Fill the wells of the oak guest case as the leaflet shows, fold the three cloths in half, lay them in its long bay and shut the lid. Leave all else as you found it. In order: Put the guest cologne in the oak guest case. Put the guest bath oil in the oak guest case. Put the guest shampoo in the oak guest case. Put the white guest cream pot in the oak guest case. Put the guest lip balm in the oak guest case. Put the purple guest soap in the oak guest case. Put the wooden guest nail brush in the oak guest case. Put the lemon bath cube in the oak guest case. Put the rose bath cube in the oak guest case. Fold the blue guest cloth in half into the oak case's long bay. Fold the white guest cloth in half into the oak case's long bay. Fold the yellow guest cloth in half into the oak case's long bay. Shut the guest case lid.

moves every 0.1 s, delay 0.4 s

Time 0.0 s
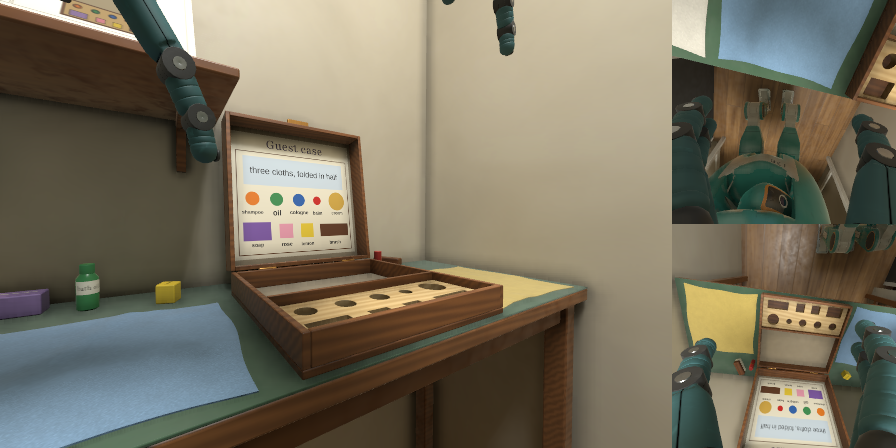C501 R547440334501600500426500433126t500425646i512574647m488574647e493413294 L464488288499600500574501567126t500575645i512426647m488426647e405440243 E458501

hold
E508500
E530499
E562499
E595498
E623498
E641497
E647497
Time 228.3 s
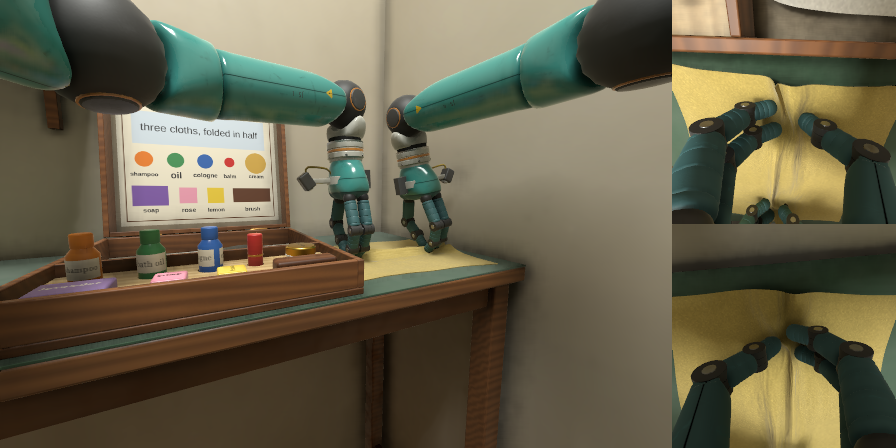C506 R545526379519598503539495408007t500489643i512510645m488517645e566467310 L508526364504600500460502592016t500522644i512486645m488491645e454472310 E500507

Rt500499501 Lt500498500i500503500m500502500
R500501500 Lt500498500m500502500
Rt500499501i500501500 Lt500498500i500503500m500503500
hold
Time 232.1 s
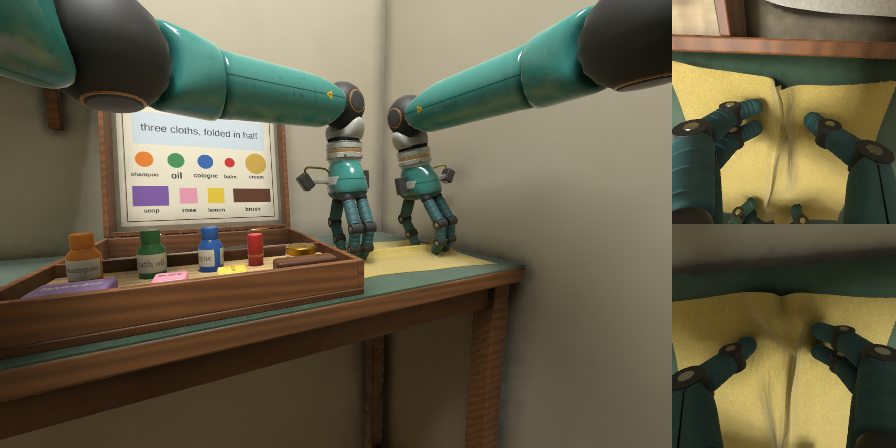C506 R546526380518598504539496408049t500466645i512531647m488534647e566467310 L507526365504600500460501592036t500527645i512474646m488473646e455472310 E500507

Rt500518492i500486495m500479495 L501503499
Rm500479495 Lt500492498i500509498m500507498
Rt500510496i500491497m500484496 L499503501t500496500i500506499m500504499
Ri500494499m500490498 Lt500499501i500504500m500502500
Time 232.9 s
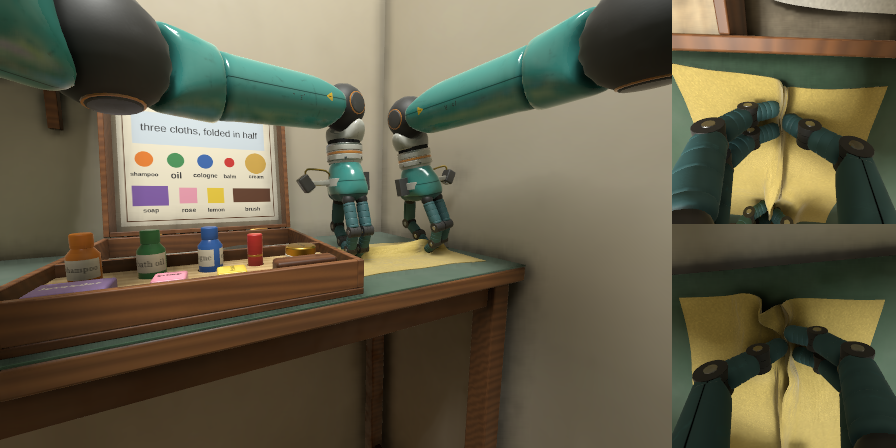C506 R546526379519598503539496408000t500495639i512508642m488514643e567467310 L507527365504600500460502592000t500506640i512489644m488490643e455472309 E500507

Rt500496503i500500501m500500502 Li500498502m500498501
Rt500496502i500501501m500501501 Lt500504502m500498501
Rt500496502i500502501m500502502
Lt500504502i500497502m500498501
Ri500502501
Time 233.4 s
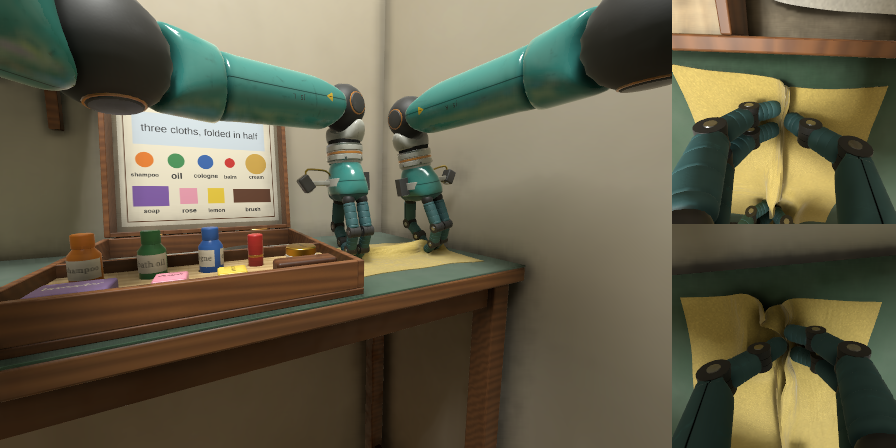C506 R546526379518598504539496408000t500493642i512508644m488513644e567467310 L507526365504600500460502592002t500509643i512490644m488489645e455472310 E500507

R500505501t500498501m500503502
Rt500500501i500500501m500502501 Lt500503502i500498502m500499501
R500503501t500506498i500495498m500497500 L499503501t500497499i500503500m500503499
R500502501t500512495i500490496m500492498 L499502501t500491496i500508498m500509497
Rt500516492i500487494m500489496 Lt500486493i500511496m500512495
Rm500489496 Li500511496
Rm500489496 Li500512496m500510496
hold
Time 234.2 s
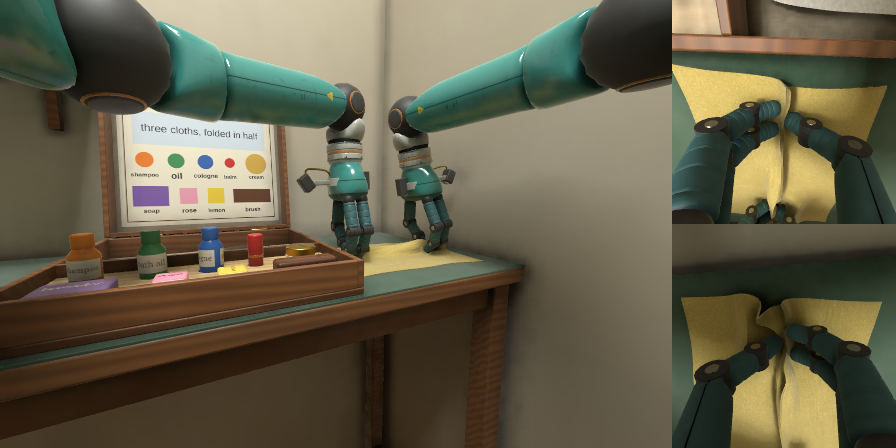C506 R546526379518598504539496408004t500490644i512509646m488513644e567467310 L507526365504600500460502592003t500509643i512490645m488489646e455472310 E500507

Lt500487494
L499502502
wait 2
R500498502501500500500 L499498501i500513495
R499493502502501501500 L499494501501501500500t500487493
R499488501502501501500t500510495i500490496m500491497 L500488500t500487493m500511495
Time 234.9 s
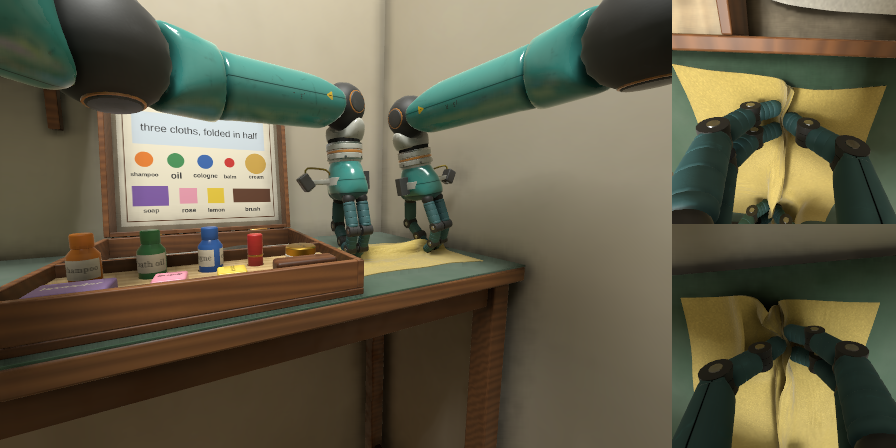C506 R546526379518598504539496408000t500494643i512507645m488511644e567467310 L507526365504600500460502592000t500507643i512490645m488492645e455472309 E500507

R500484500503501501500t500505498i500495498m500496499 L499484499502501501500
R499481500503501501500t500503499i500496499m500498500 L499481499502502501500
R498480501503501502500 L499480499502502501500
R498480502503500502500 L499480499502501501500
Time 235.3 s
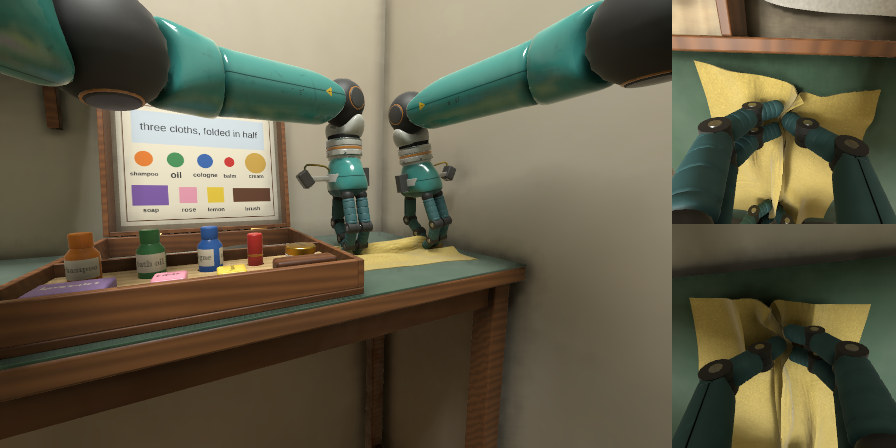C506 R546524379518598505539498408000t500493643i512507645m488510644e568466309 L507524365504600500460501592000t500506643i512492645m488492645e455471309 E500507

R498480502503499502500m500497499 L498480499503500501500
R498480502503498501500 L497479500503499502500
R497479502503498501500 L497480500503499502500
R496480502503498502500t500504498 L497480501503498501500
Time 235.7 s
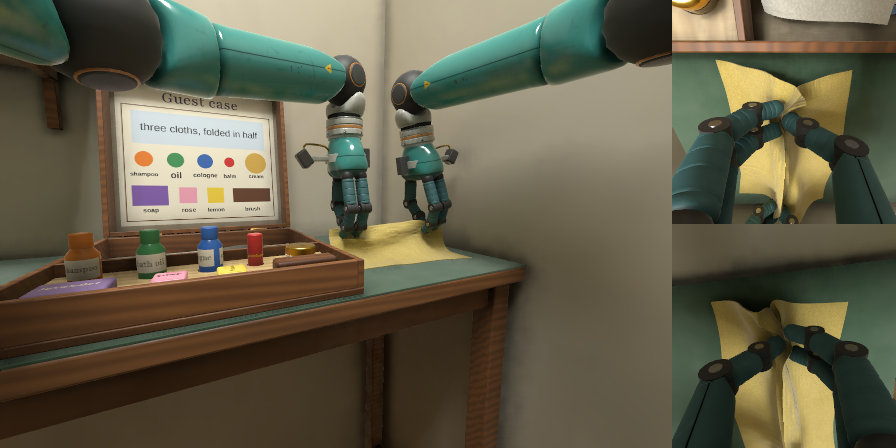C506 R545515380515598510538504407000t500493643i512508645m488511645e571461309 L507515365502600504463497593000t500506643i512492645m488492645e453466309 E500507

R496480503503498502500 L496480501503498501500
R496481503503498502500 L495480501503499502500
R495481503504498502500 L495480501504499502500
R493481503504498502500m500497499 L494481501505498502500
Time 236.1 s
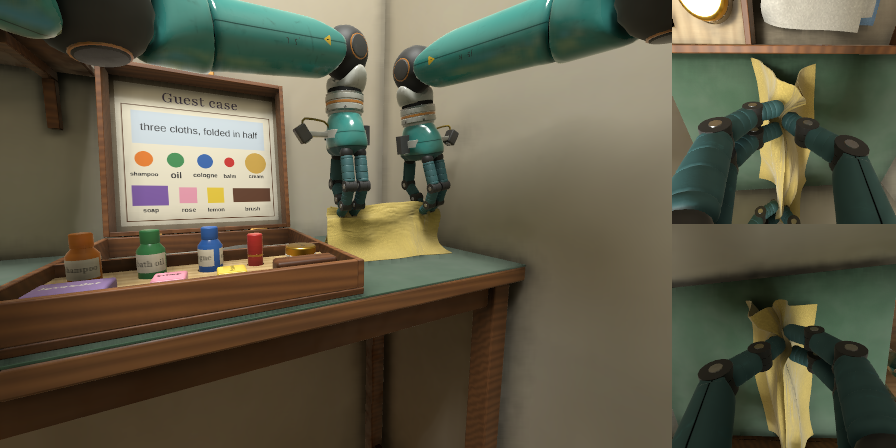C506 R544507381513598514540508409000t500493643i512508645m488511645e572458308 L506507365500600508461493592000t500506643i512492645m488492645e452462309 E500507

R492481503504498502500 L492481501505498502500
R491484503504498503500 L491484501505498502500
R491485503505498503500 L491485501505499503500
R491487502504498502500 L491486501504499502500
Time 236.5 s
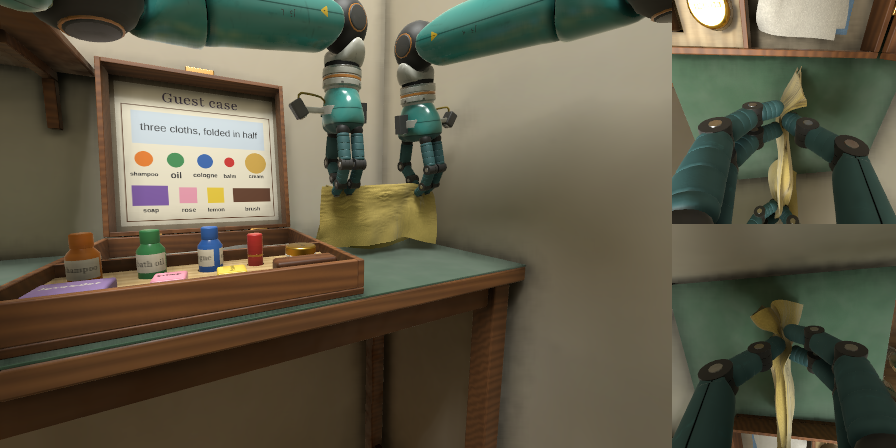C506 R542498383510597520542514411000t500493643i512508645m488511645e573454307 L503498365498599514460486590000t500506643i512492645m488492645e451457309 E500507

R491489502503498502500 L492488501503499502500
R492491502502499502500 L493491501502499501500
R495493502502499501500 L495494501502499501500
R497496501 L497496500
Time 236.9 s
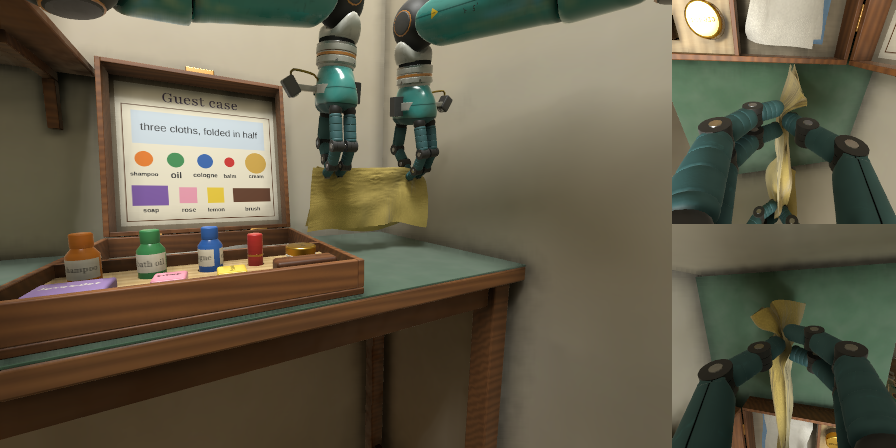C506 R538491384505596527544522413000t500493643i512508645m488510645e573451306 L500491366494598521458478588000t500506643i512492645m488492645e447453308 E500507

hold
hold
hold
hold
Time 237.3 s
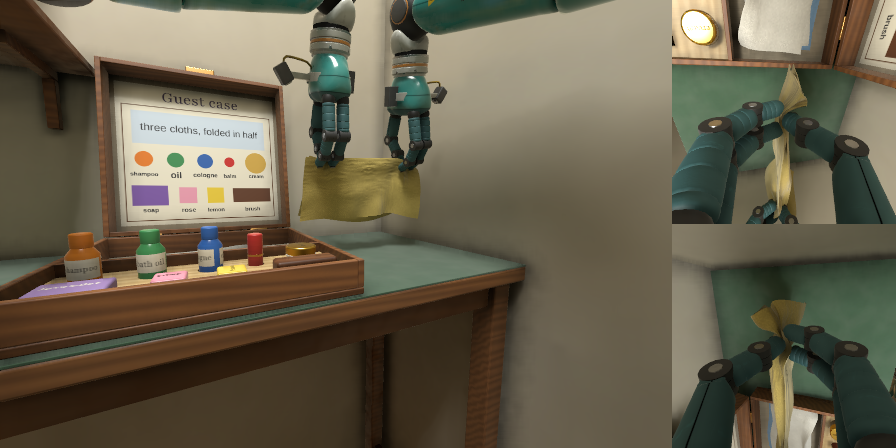C506 R535487385503595530546525415000t500493643i512508645m488510645e572449306 L497488367492597524457475587000t500506643i512492645m488492645e445451308 E500507

hold
hold
hold
hold
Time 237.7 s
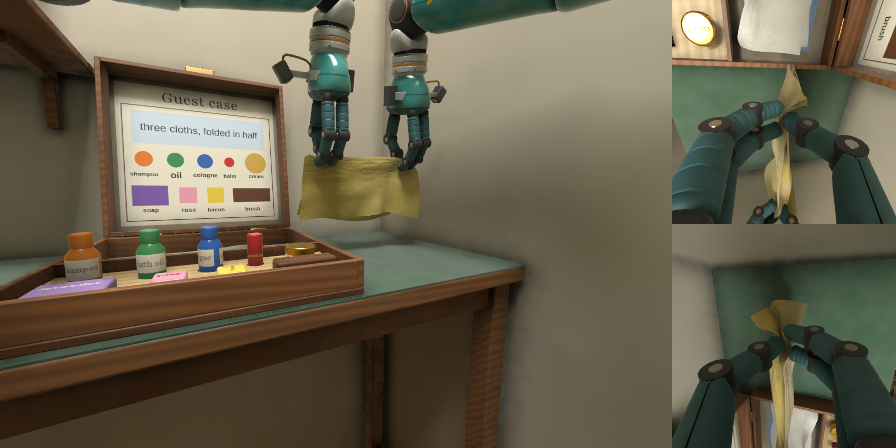C506 R534487385503595530546525415000t500493643i512508645m488510645e572449306 L497487367492597524457475587000t500506643i512492645m488492645e445450308 E500507

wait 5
R495500498501500501500 L494500498501500501500
R489500495 L488499495502500501500
R483499493502500502500 L482499493503500501500
R478499492503499502500 L478499492503500501500
R476499491503499502500 L475499491503500502500
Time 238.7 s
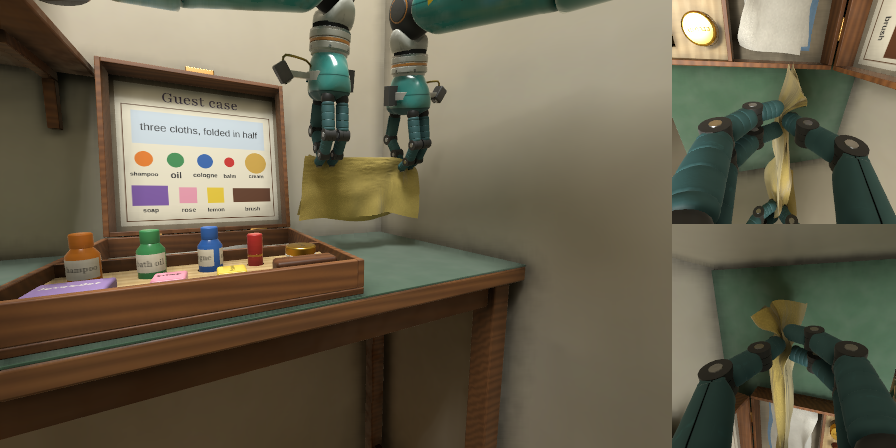C506 R534487385503595530546526415000t500493643i512508645m488510645e572449306 L497487366492597525457474587000t500506643i512492645m488492645e445450308 E500507

R473500490503499502500 L473499490503500502500
R472499490504500503500 L472499490503499502500
R472499490504500503500 L472500491504499502500
R473499491504499502500 L472500491504500502500
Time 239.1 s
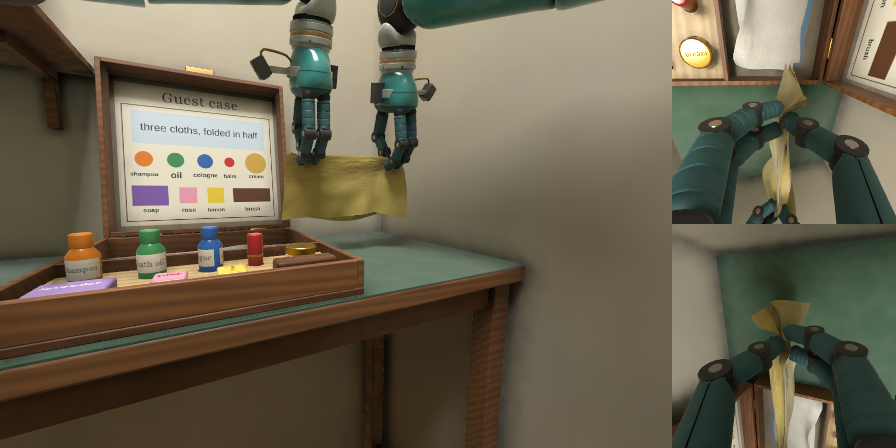C506 R525487381500594534545530416000t500493643i512508645m488510645e572449306 L487487363490595530458469585000t500506643i512492645m488492645e432451307 E500507

R472500491503499502500 L472499491503500502500
R472500491503499503500 L472500492503500502500
R472500491503499503500 L472501492503500502500
R473501492503500502500 L472500492503500502500
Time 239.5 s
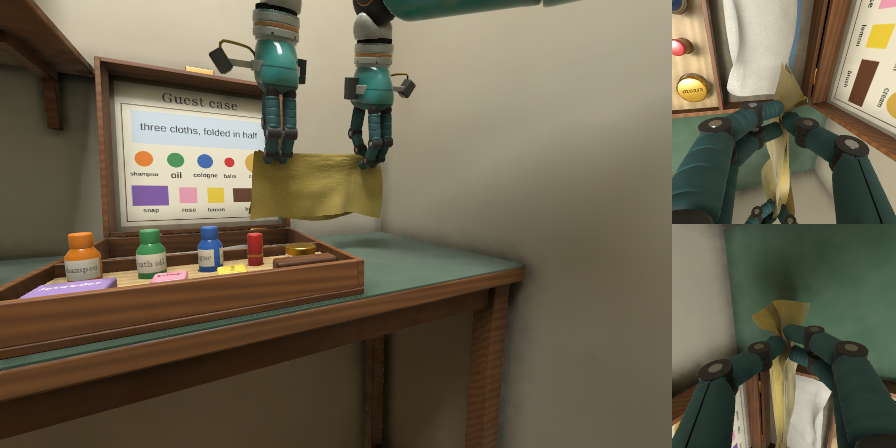C506 R514487378496592539545536418000t500493643i512508645m488510645e571449306 L476487359487593534458463583000t500506643i512492645m488492645e422451305 E500507

R472501492503500502500 L472500492503499502500
R472501493503499502500 L472501493503499502500
R472501494503499502500 L471501493503500503500
R471501494503499502500 L471501494503500503500
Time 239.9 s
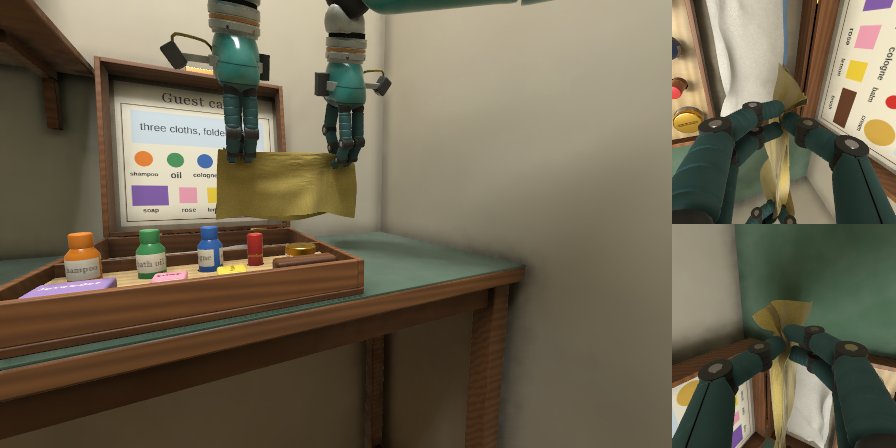C506 R502487374493590543544542421000t500493643i512507645m488510645e566449307 L464487356485591539460458581000t500506643i512492645m488493645e410452300 E500507

R471501495504500502500 L471502494503500502500
R471502496504500502500 L471502496503500502500
R472502497503499502500 L471502497503500502500
R473504499503499502500 L472504499502500502500
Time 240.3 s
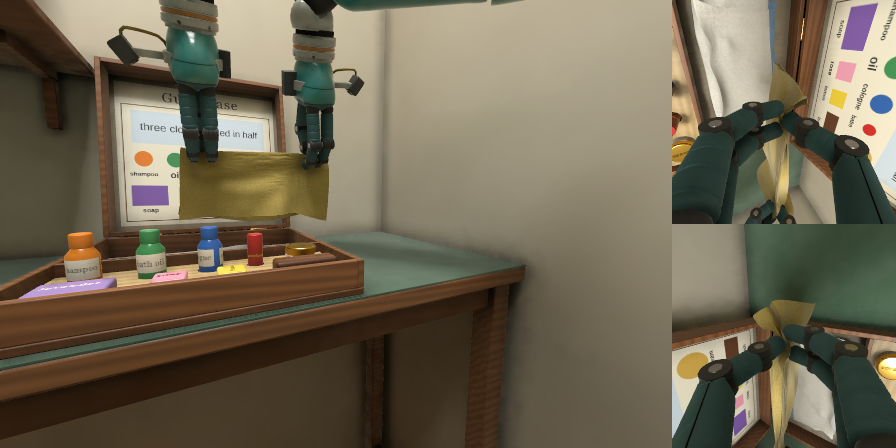C506 R489487371490588547544546423000t500493643i512507645m488510645e560449307 L451487353481588543461453579000t500506643i512492645m488493645e399452294 E500507

R474506501503500502500 L474506501502499503500
R479509503 L479509504
R485510504501499501500 L484511505501500502500
R490512505 L490512504
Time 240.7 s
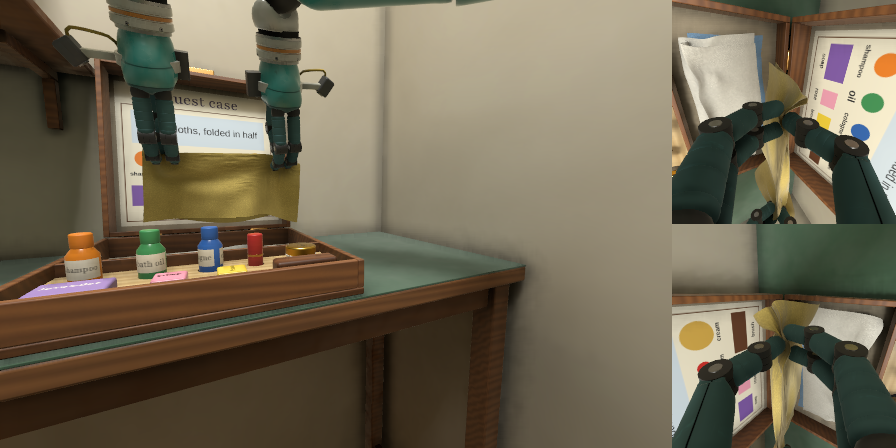C506 R475488369487585552543552426000t500493643i512507645m488510645e549450307 L437488351479585548463448577000t500506643i512492645m488493645e387453285 E500507

R495511504501500500500 L495510503e497501497
R498507502 L498506502e498500498
Le499500499
hold
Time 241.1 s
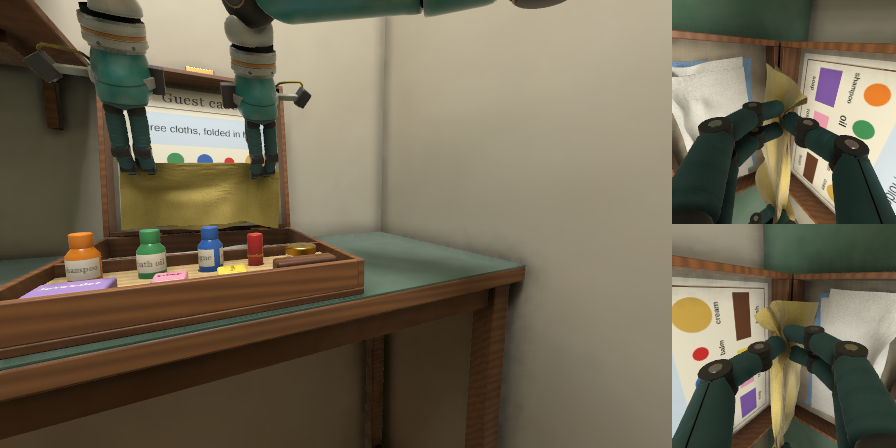C506 R468492371485583553542554427000t500493643i512507645m488510645e543452306 L430492353476584549464446576000t500506643i512492645m488493645e384455282 E500507

L500500500
hold
hold
hold
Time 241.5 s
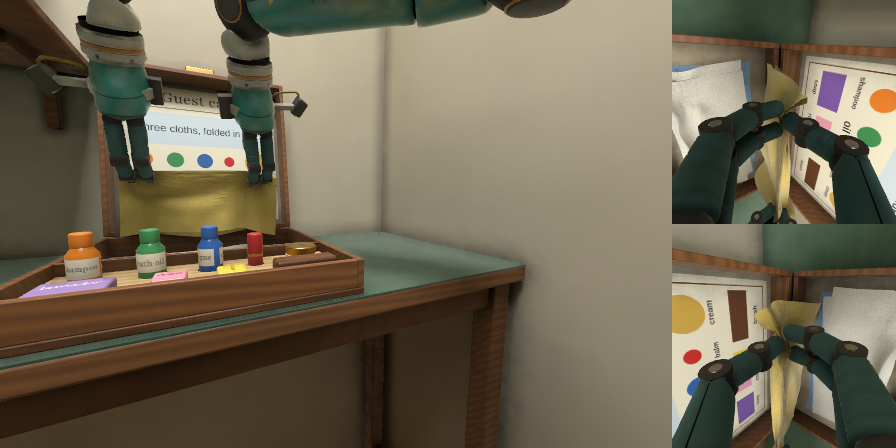C506 R467494372486583554542554427000t500493643i512507645m488510645e541454306 L429494354476584549464445576000t500506643i512492645m488493645e383455281 E500507

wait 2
R501502498499500500500 L501502498500500499500
R502504496 L502504496499500499500
R503507494498500499500 L502507495498500499500
R503509493497501498500 L503509494497500499500
R503511493496501498500 L503510493496500498500
R503512494496501498500 L503511493496500497500
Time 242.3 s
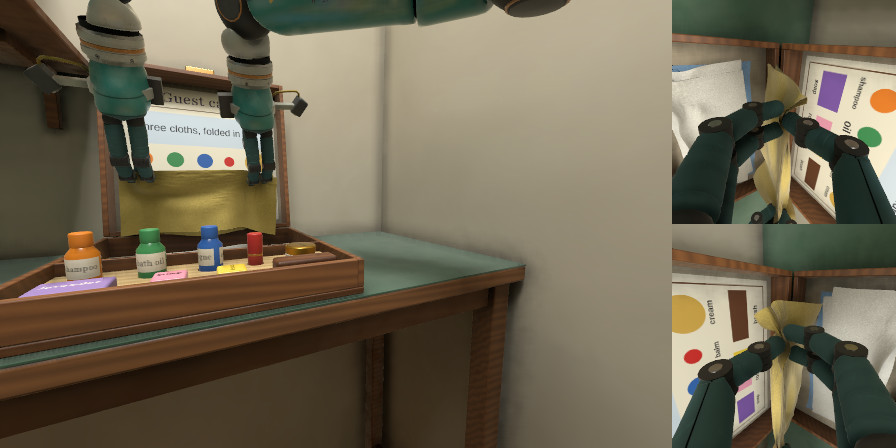C506 R467494371486583553542554427000t500493643i512507645m488510645e542454306 L430494353477584549464446576000t500506643i512492645m488493645e383455281 E500507

R503512494495501497500 L503512494495500497500
R503513494494500497500 L503514494495500498500
R503513494494500497500 L503513494495500498500
R503512493495501497500 L504512493494500497500
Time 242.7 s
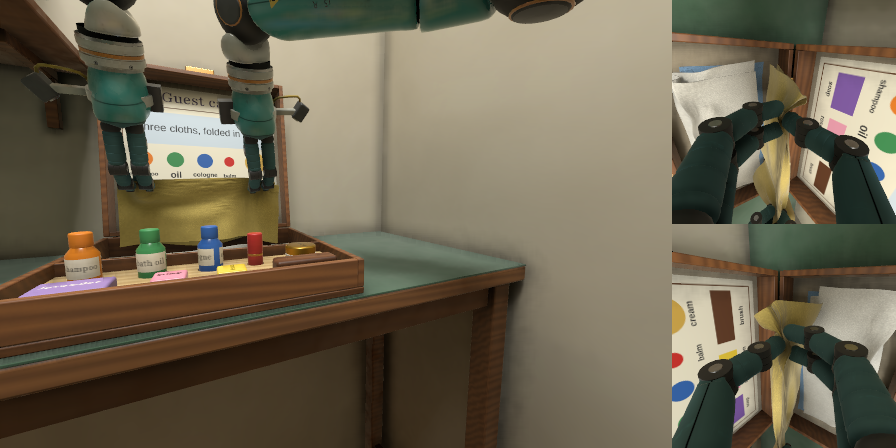C506 R469498368488586549543549424000t500493643i512507645m488510645e542455307 L431498350479587545462450578000t500506643i512492645m488493645e383456281 E500507

R504512493495501497500 L504512493493500497500
R504511493494501498500 L503511493494500498500
R504511492494501497500 L503511493494500498500
R503510492494501497500 L504510492493500498500
